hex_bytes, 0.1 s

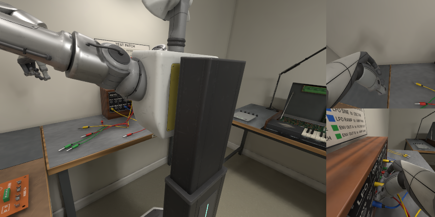R -246 322 1105, -35 82 46, 80 0 60, 0, tips 18 40 121, 19 62 122, 7 49 67, -11 47 60. L -532 115 659, 9 97 24, 93 0 -36, 5, tips 17 -35 122, 18 -66 124, 7 -47 80, -11 -43 71. Base. Camera 451, 2 32 95, 100 -6 0

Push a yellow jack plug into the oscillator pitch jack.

800800800800800800FFF800800800800800800800800800800800800800800800800800800F45800800800800800800800800800800800800800800800
